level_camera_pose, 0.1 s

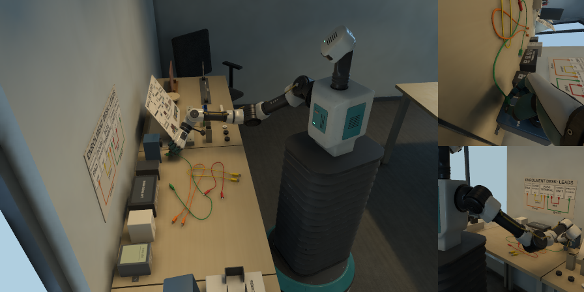R -272 1012 1379, -71 70 -6, 10 2 -99, 5, tips 15 33 124, 16 61 126, 7 44 66, -10 42 59, -22 41 53. Base. Camera 1048, -1 58 82, 100 1 0
R432753595429570494510502401005t500500500i500500500m500500500r500500500l500500500 B500500500

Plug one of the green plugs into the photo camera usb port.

R431753595429570494510502401000t501506498i501492498
